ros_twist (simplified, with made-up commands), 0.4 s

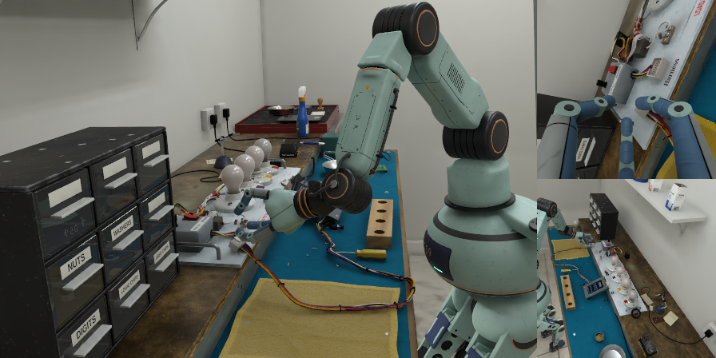R 559 134 1006, 73 -56 -39, -30 24 -92, 32, tips 0 -26 144, 20 12 143, -19 11 143. Base. Camera 624 1166 1385, -11 -96 -27, -99 13 -4

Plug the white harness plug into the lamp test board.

twist: {linear: {x: 0.025, y: -0.017, z: -0.072}, angular: {x: 0.00, y: 0.00, z: 0.00}}
gripper: {position: 0.050}
thumb: {thumb_x: 0.000, thumb_y: -0.014, thumb_z: 0.004}
index: {index_x: 0.019, index_y: 0.010, index_z: 0.007}
middle: {middle_x: -0.019, middle_y: 0.011, middle_z: 0.006}
cmd_vel: {linear: {x: 0.000, y: 0.000}, angular: {z: 0.000}}
